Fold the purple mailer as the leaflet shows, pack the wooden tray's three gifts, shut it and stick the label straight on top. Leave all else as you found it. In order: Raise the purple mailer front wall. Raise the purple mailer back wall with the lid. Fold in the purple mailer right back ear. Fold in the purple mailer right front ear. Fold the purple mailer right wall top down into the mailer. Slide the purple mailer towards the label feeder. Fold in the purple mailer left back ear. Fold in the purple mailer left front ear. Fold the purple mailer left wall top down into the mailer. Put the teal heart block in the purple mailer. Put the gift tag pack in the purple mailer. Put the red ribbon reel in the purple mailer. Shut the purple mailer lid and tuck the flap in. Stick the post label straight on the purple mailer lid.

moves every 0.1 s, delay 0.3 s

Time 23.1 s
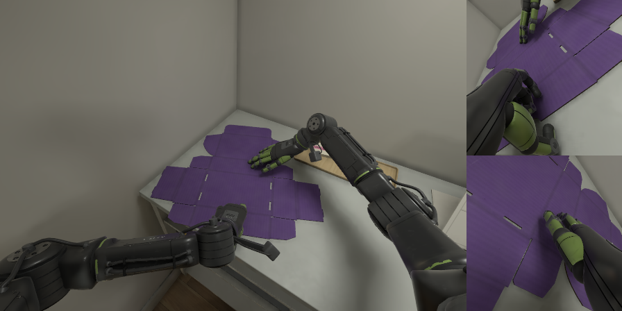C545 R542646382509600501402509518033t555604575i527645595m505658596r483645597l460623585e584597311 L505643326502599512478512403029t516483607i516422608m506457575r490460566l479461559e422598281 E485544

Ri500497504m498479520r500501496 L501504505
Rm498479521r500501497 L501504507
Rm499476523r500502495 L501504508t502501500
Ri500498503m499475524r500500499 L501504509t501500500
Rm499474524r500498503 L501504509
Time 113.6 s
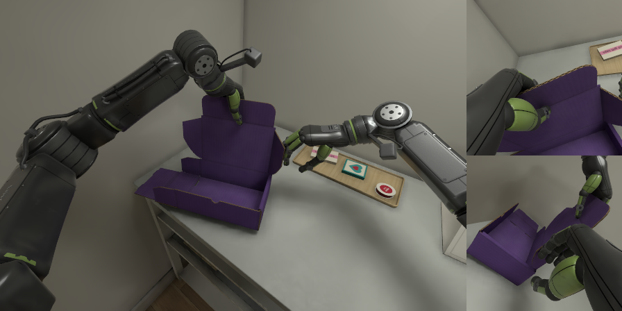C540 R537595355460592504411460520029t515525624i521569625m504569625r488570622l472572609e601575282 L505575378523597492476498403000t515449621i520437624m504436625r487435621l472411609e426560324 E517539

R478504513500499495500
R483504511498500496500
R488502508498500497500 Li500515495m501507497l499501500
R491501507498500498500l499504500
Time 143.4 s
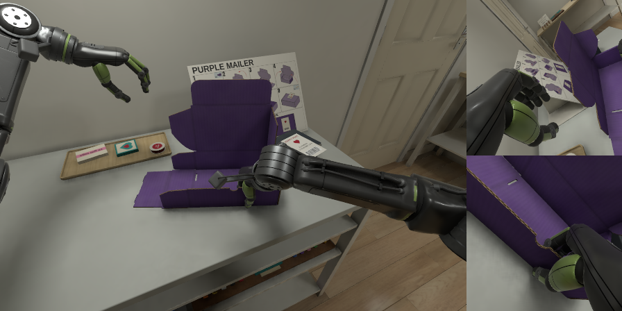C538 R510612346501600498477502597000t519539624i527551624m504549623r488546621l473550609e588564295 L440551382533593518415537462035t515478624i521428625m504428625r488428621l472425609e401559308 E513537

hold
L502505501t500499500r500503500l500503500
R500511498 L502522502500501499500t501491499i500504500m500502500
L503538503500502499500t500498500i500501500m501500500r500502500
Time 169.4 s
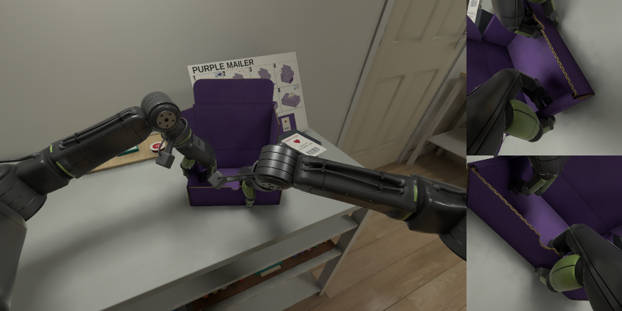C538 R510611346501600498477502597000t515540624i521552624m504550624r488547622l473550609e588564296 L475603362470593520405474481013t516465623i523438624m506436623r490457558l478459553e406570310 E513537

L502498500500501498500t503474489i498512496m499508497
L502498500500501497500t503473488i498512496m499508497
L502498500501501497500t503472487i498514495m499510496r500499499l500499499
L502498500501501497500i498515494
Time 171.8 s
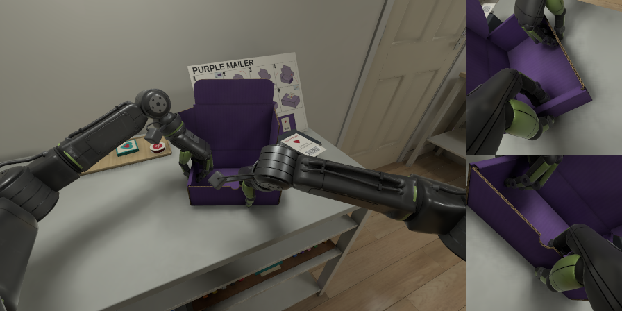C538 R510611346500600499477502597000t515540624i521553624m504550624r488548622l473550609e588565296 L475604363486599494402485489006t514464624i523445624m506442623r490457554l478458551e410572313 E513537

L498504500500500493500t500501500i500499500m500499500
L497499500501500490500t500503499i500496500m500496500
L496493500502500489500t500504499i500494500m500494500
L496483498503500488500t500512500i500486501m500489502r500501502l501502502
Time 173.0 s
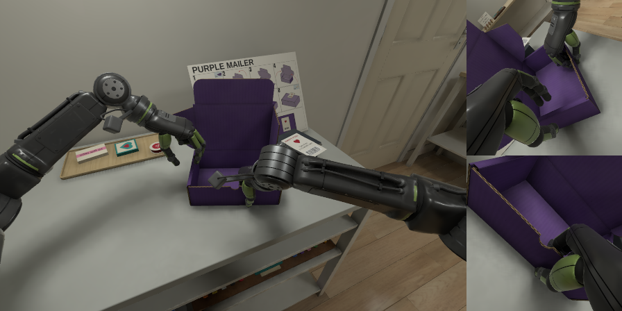C538 R510611346500600498477502597000t515540624i521553624m504550624r488548622l473550609e588564295 L466583360514599503403514482036t515479624i524428625m506428625r490460564l479461557e396569302 E513537

L494496500
hold
hold
hold
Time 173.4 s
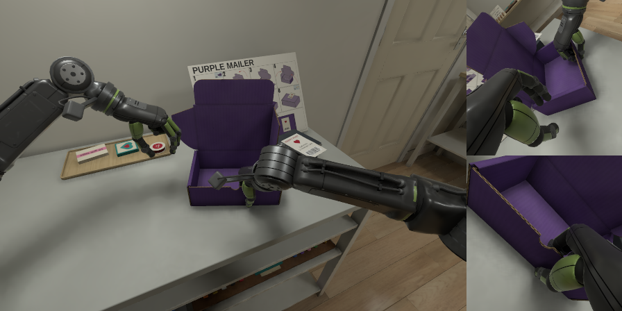C538 R510611346501600498477502597000t515540624i521553624m504550624r488548622l473550609e589565296 L457578359514599504404515477036t515479624i524428625m506428625r490460566l479461559e392566298 E513537

hold
L500500500
L499500500
hold
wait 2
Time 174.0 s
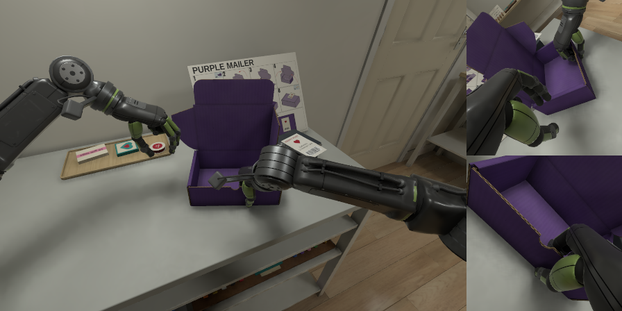C538 R510611346501600498477502597000t515540624i521553624m504550624r488548622l473550609e588565296 L457578359514599503404514477036t515479624i524428625m506428625r490460566l479461559e392566298 E513537

Lt500501500i500498500
Lt500508501i500490502m500494501r500500503l500500502
Lt500519501i499478502m499483502r499499525l502503512
Lt500527499i498475500m499478502r497474550l499490538
Lt500524498i497479497m498477500r497444549l494458546
Li498488497m499482498r499444527l491438528
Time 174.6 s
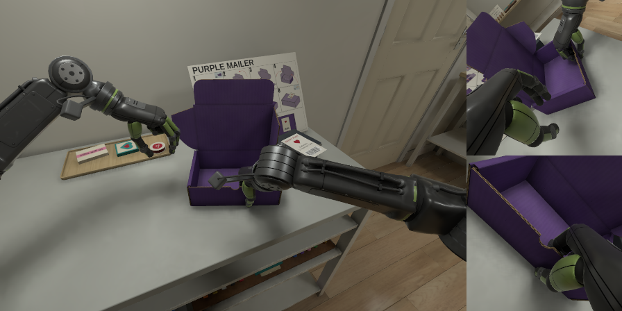C538 R510611346501600498477502597000t515540624i521553624m504550624r488548622l473550609e589565296 L457578359514599503404514477047t515484625i524421627m506424626r490460569l479462561e392566298 E513537

Lt500506498r500465505l495451504
Lr500482498l499475493
Lt500501500l500491495
Ll500493496
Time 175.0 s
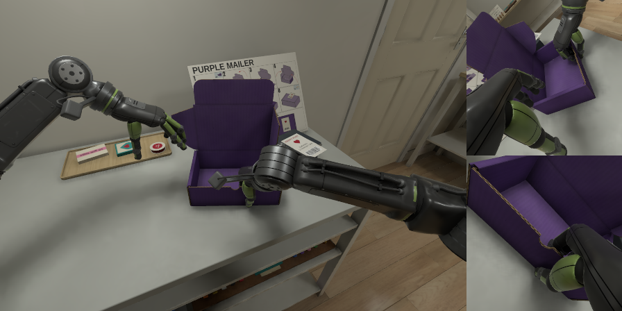C538 R510611346501600498477502597000t515540624i521553624m504550624r488548622l473550609e588565296 L457578359514599503404514477096t515511623i521396625m504396626r487406624l472412609e392566298 E513537

hold
Rt504531485i499484493
R499511497t502516494i499492497m500497498r500499499 Ll499498499
R499508497498501500500t499500500i499500500m500501500r500501500
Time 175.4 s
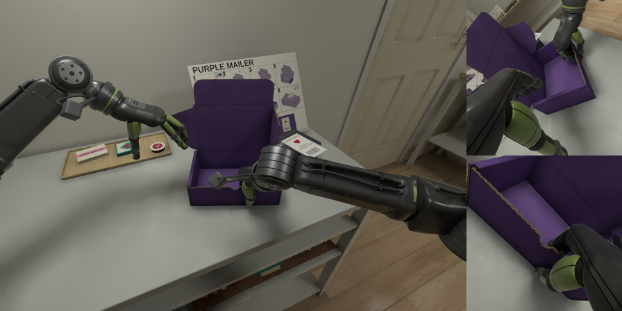C538 R510611346501600498477502597000t515540624i521553624m504550624r488548622l473550609e589565296 L457578359514599503404514477096t515512623i521395625m504394625r487394622l473398604e392566298 E513537

R500506497t499498500i499502500m500503500r500503500l500503500
R501504497499501499500t500496499i500505500m500504500r500504500l500505500
R502501496499502499500t500490500i500513501m500513501r500518500l500515500
R503499497500502500500t500478500i500522501m500521501r499527500l500522500
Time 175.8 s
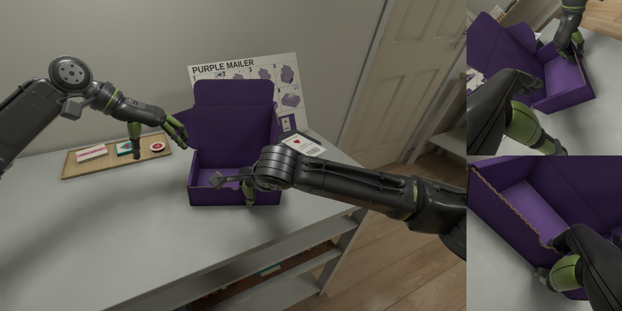C539 R510611346500600497478503598000t515538624i521553624m504551624r487548622l473550609e589564295 L457579359514599503404514477096t515512623i521395625m504394625r487393622l472396603e392566298 E513537

R503496498500502500500t500483500i500529500m500519501r500522500l499517500
R503495499500502500500t500491500i499525499m500516500r500510500l501511500
R502482499500502500500i499510500m500506500r501503500l500507500
R501463499i500495501m500501500
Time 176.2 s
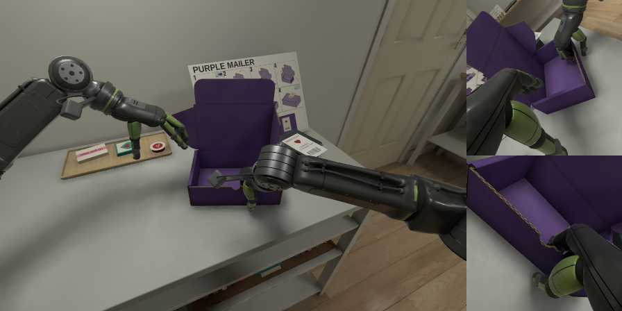C539 R511611345501600497481503598038t515519624i521574625m504571625r487574622l472572610e589564295 L457579359514599503404514477096t515512623i521395625m504394625r487393622l472396602e392566297 E513537

R500451500501500501500i500491501
R500448503501500502500i500493501e500474500
R501450508503500505500e500475499
R500451513505500508500
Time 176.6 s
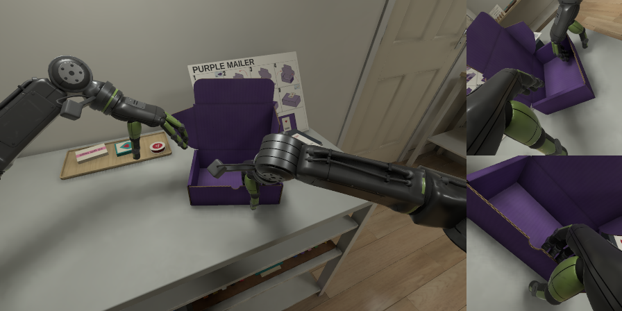C539 R512600345500600497483503598047t515517624i521581625m504577625r488577622l473578610e589557295 L457579359514599503404514477096t515512623i521395625m504394625r487393622l472396602e392566297 E513537

R500453516506500509500
R500453518506500510500
R500454518506500510500
R500453518507501510500
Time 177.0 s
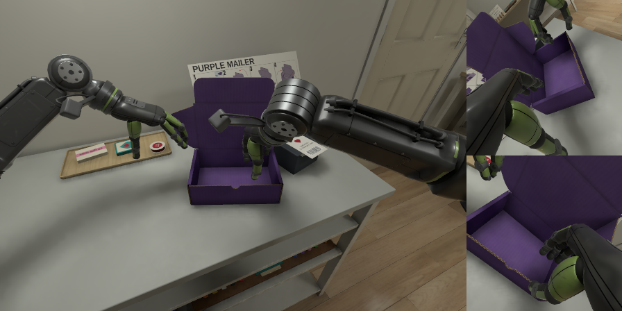C539 R511578350491600502483497598044t515517624i521576625m504577625r488577622l473579610e589548295 L457578359514599503404514477096t515512623i521395625m504394625r487393622l472396602e392566297 E513537

R500453518507501511500e496486500
R500454517507500511500
R500457521506500509500
R500463528505501508500 L501499499
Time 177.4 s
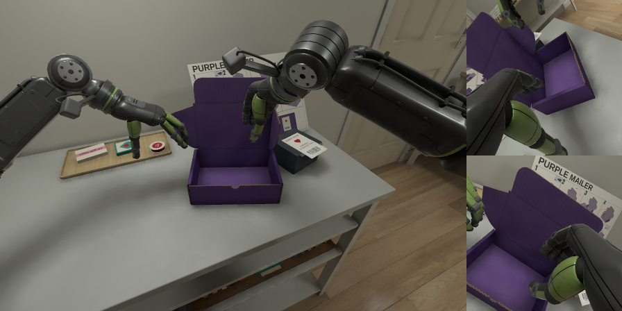C539 R510558359477597511485485598044t515517624i521576625m504577625r488577622l473579610e588543294 L457578359514599503404514477096t515512623i521395625m504394625r487393622l472396602e392566297 E513537

R499474535504501505500
R500489540502500502500
R500504533
R501518517
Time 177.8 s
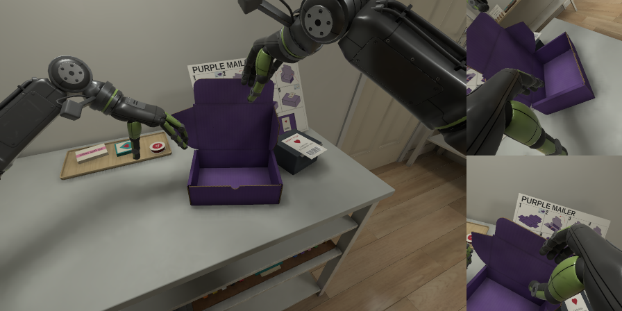C539 R509541371464592518488476596044t515517624i521576625m504577625r488577622l473579610e581539296 L457579359514599503404514477096t515512623i521395625m504394625r487393622l472396602e392566297 E513537

R502526505
R502527500
R501526498e509513500
R500526498
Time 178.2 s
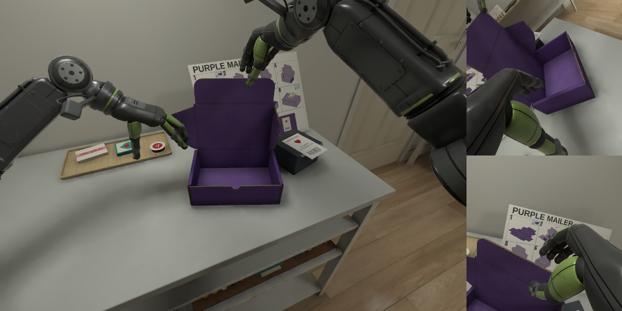C539 R508545382463591519488475596044t515517624i521576625m504577625r488577622l473579610e576542298 L457579359514599503404514477096t515512623i521395625m504394625r487393622l472396602e392566297 E513537

R500519498
R500508499
R501500499
hold
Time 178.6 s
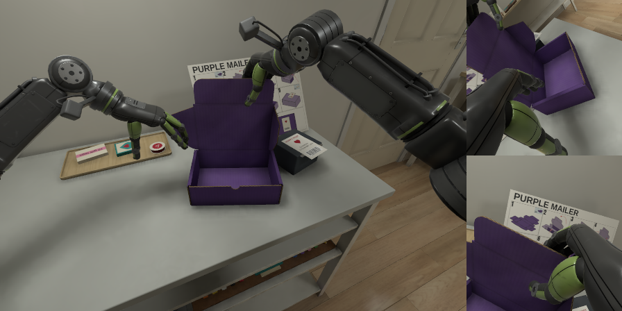C539 R508557382463591519488475596044t515517624i521576625m504577625r488577622l473579610e580548298 L457579359514599503404514477096t515512623i521395625m504394625r487393622l472396602e392566297 E513537

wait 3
R502499499
hold
hold
Rt500501500i500499500r500498500
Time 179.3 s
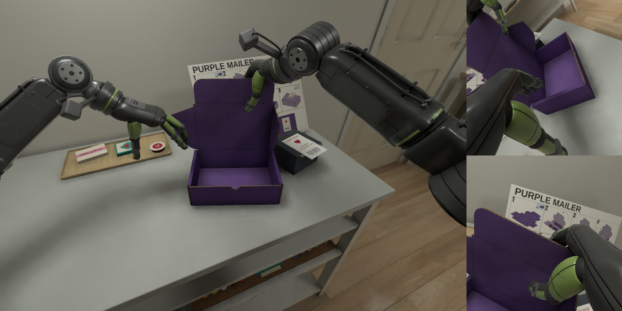C539 R508558382463591519488475596044t515517624i521576625m504577625r488577622l473579610e580548298 L457579359514599503404514477096t515512623i521395625m504394625r487393622l472396602e392566297 E513537

Rt500504500i500495500m500496500r500495500l500496500
R500498500499500500500r500495500
Rt500504500i500495500m500496500r500495500
R500498500499500500500t500504500i500495500m500496500r500495500l500496500
R500499500t500504500i500495500m500496500r500494500l500496500
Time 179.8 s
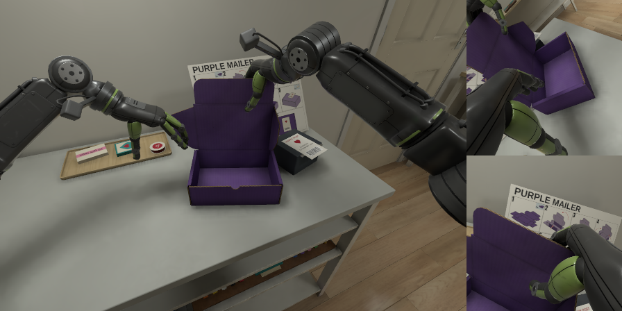C539 R509558383463591518488476596038t515520624i521572625m504574625r488572622l473576610e579548298 L457579359514599503404514477096t515512623i521395625m504394625r487393622l472396602e392566297 E513537

R500499501499500500500t500504500i500495500m500496500r500494500l500496500
Rt500504500i500495500m500496501r500494500l500495500
R500498500499500501500t500504500i500495500m500496501r500494500l500495500
R500498501t499504500i500494500m500495500r500494500l500495500
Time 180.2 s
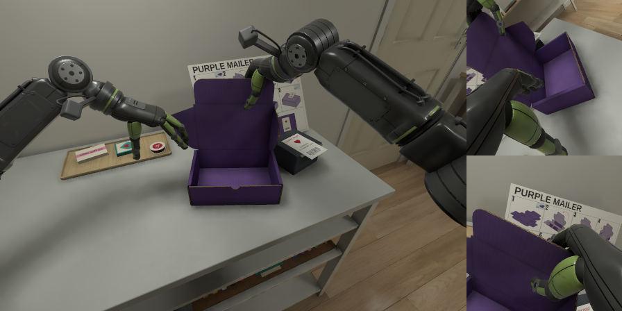C539 R508558383464592517488477597028t515525624i521566626m504569625r488566622l473571610e578548298 L457579359514599503404514477096t515512623i521395625m504394625r487393622l472396602e392566297 E513537

R500498501499500500500t499504500i500494500m500494500r500494500l500494500
R500499500t500504500i500494500m500494500r500494500l500494500
R500499500499500500500t500504500i500494500m500495500r500494500l500494500
R501499500t500505500i500494500m500494500r500495500l500494500
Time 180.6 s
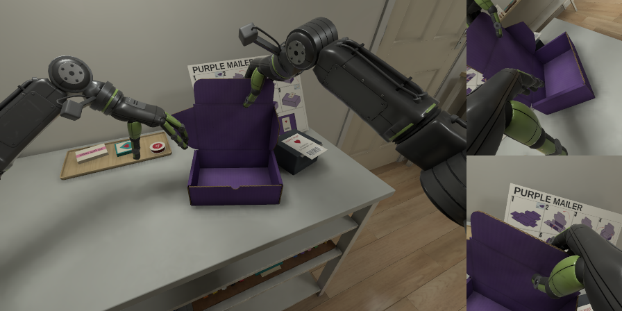C539 R508558384463592515488479597016t515530624i521559626m504563625r488558622l473564610e576547299 L457579359514599503404514477096t515512623i521395625m504394625r487393622l472396602e392566297 E513537

R501498500499500500500t500505500i500495500m500494500l500494500
Rt500505500m500494499l500494500
R500499499t500501499i500497499m500499499r500497499l500494500
Rt501513495i500491496m500498498r500496500l500494499
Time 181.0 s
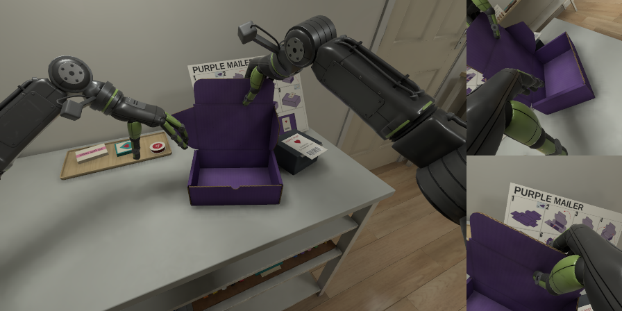C539 R508558385463592514488480597004t515535625i521553626m504555626r488551622l473556610e575547299 L457579359514599503404514477096t515512623i521395625m504394625r487393622l472396602e392566297 E513537

Rt503526489i499485493m500495497
Rt504533483i498480490m501492496
Rt504531484r501494497
R501499499t503530485i497479490r501493496l501499500
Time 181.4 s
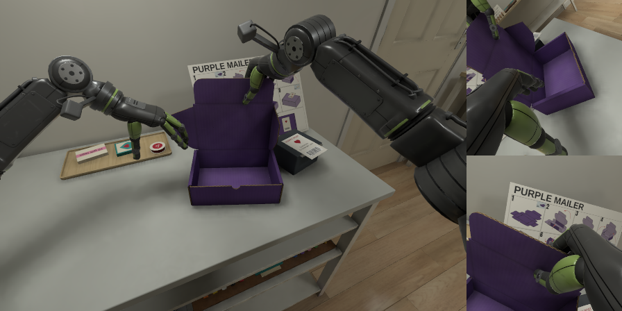C539 R508558385463592514488481597000t516538623i522551626m504551624r488549622l472549609e575547299 L457579359514599503404514477096t515512623i521395625m504394625r487393622l472396602e392566297 E513537

R501502502498500500500
R501506504496500500500
R500508505496500500500
R500510505495501500500
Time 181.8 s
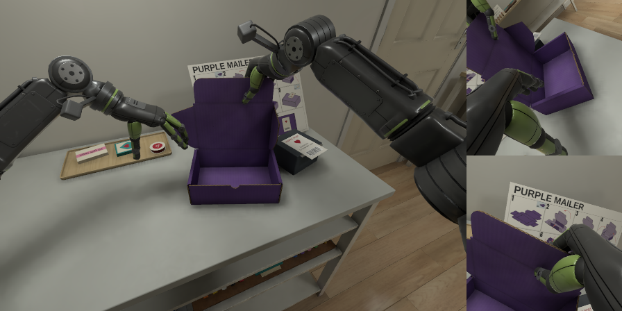C539 R508558385463592513488482598000t516539623i522551626m505550623r487547622l473549609e574546299 L457579359514599503404514477096t515512623i521395625m504394625r487393622l472396602e392566297 E513537

R500510504
R500509501498500499500
hold
hold
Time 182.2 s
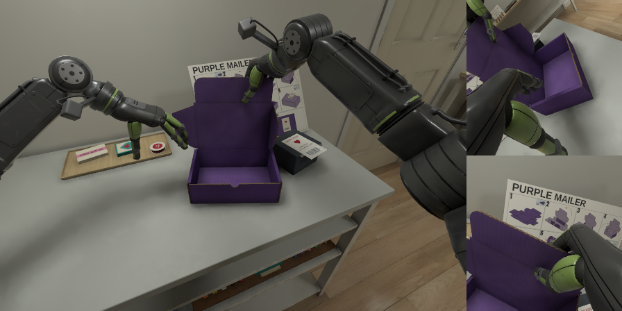C538 R508559388463592509489486598000t516539623i522551626m505550623r487547622l473548609e569545300 L457579359514599503404515477096t515512623i521395625m504394625r487393622l472396602e392566298 E513537

hold
L496496507499498501500t500489501i500512501m500512500r500512500l501509505
L492494514498496501500
Ri497478489r502494497l501499499 L491493516498496501500t500486501i500512500m500511500r500511500l500509504
L492494516498496501500t500488500i500510500m500512500r500511500l500508503
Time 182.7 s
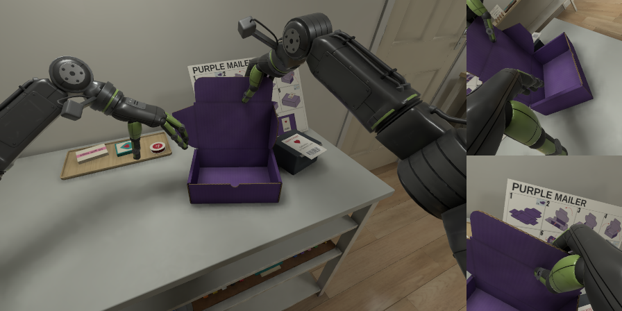C538 R508559388463592508488486598000t516539623i522551626m505550623r487547622l473548609e569545300 L457579360514599503404514476096t515511623i521396625m504394625r487394622l472396603e393566298 E513537

L491493517498496501500t500488500i500511500m500512500r500511500l500511502
L491493517498496501500t500488500i500511500m500512500r500511500l500516501
L491493516498495501500t500489500i500511500m500512500r500512500l500513500
L491493516499496502500t500490500i500512500m500512500r500512500l500510500
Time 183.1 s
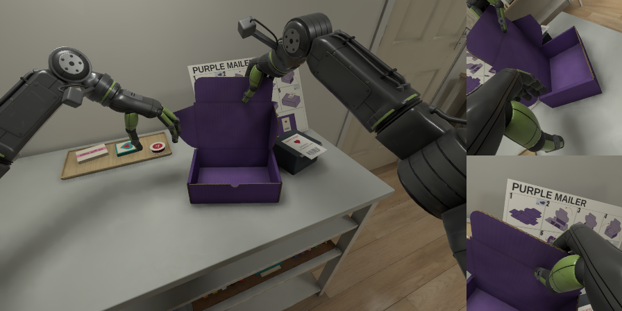C538 R508559388463592508488486598000t516539623i521551626m505550623r488548622l474548608e569545300 L453576367513599501405512470066t515494625i521414626m504412625r487412622l472409609e396564303 E513537

Rt502529486 L491493517499496502500t500491500i500506500m500505500r500505500
L492494517498496501500t500497500i500504500m500505500r500505500
L495496517499496501500t500497500
L499499518500496501500t500496499i500504499m500503499
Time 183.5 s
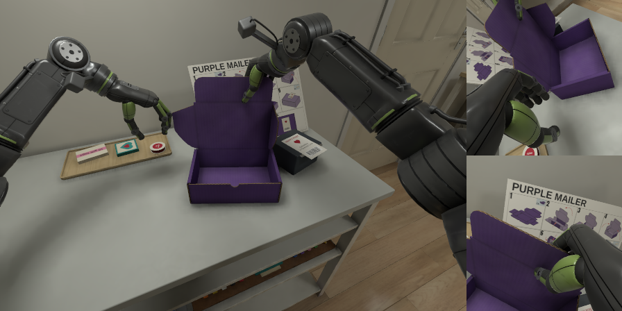C539 R508559388463592508488486598000t516539623i521551626m505550623r488548622l474548608e569545300 L448573375511599499407510464037t515480625i521428626m504427626r487426622l472426609e401561307 E513537

L502501519500496501500t500499500i500501500m499501500
L505502519500496501500t500499500
L508502518500497500500
L510502516501499499500
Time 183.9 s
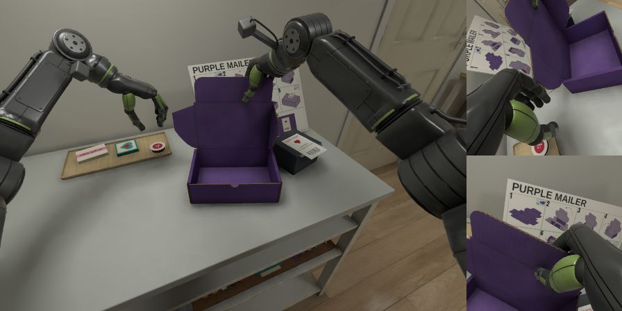C539 R508559388463592508488486598000t516539623i521551626m505550623r488548622l474548608e569545300 L446572383510599497410508458029t515475624i521432625m504431625r487430622l472428609e407558312 E513537

L514502510502502498500
L517502505502504497500
L518501502502505496500
L517501498502506495500
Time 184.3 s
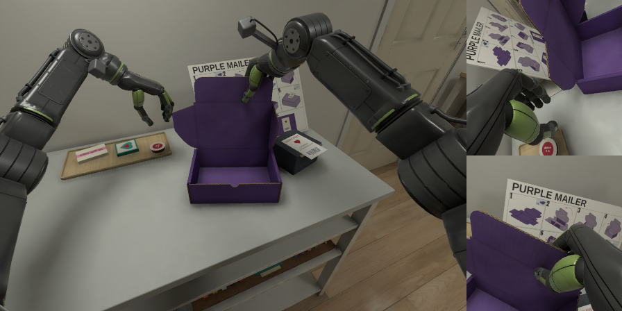C539 R507559388463592508488486598000t516539623i521551626m505550623r488548622l474548608e569545300 L449574390511599498411509455029t515475624i521431626m504431626r487430622l472428609e414557316 E513537

L510501486502508493500
L502501474502509492500e476517487
Rt501528486r501494496l501500500 L497501468502510491500e471518482
L498501468502511490500
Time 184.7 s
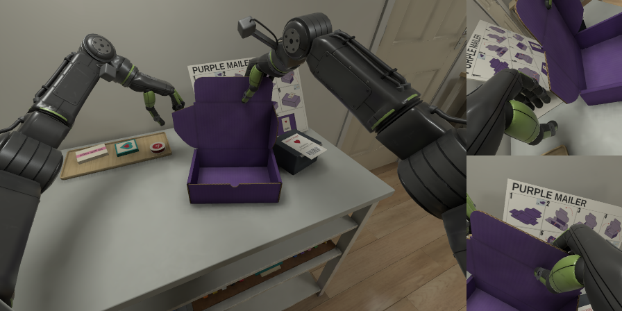C539 R507559388463592508488486598000t516539623i521551626m505550623r488548622l474548608e569545300 L457575390518598499408516464029t515475624i521431626m504431626r487430622l472428609e415560316 E513537

L502503469502510490500
R502508501 L507505470502508490500i501500499
L514505473503508492500
L520504479505508495500
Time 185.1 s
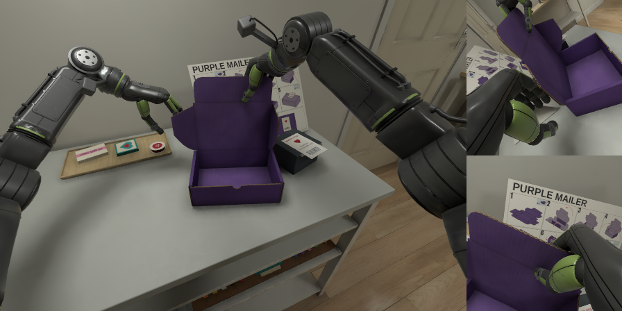C539 R507558387463592508488487598000t516539623i521551626m505550623r488548621l474549609e569545300 L457575378531595499407530478029t515475624i520431626m504431626r487430622l472428609e404568308 E513537

L526504487506507499500
L530505494506506502500m501499500
L531506502505504504500
L529505508502502505500
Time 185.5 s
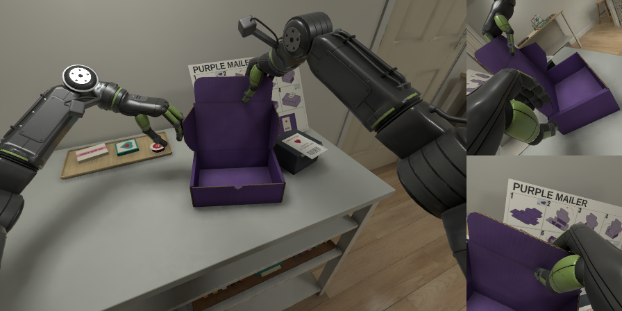C539 R508558388463592508488487598000t516539623i521551626m505550623r488548621l474549609e569545300 L464578367540592501409540491029t515475624i521431625m503431625r487430622l472428609e401574304 E513537

L522504509500501505500i500500501r500498500
L516503507498501504500
L512502507497500503500l498497500
L510501506497499503500
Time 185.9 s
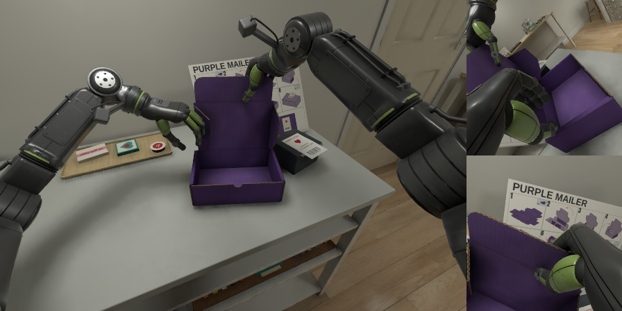C538 R508558388463592508488487598000t516539623i521551626m505550623r488548621l474549609e569545300 L476580369535594504406535498030t515475624i521431625m504430625r487430622l474430609e408574310 E513537

L506500504
Rt501527487r501495497 L502500500l498499500
Rl499500500 L500497487496495503500l497499500e488495494
R500508498 L500494473493489505500e477495487
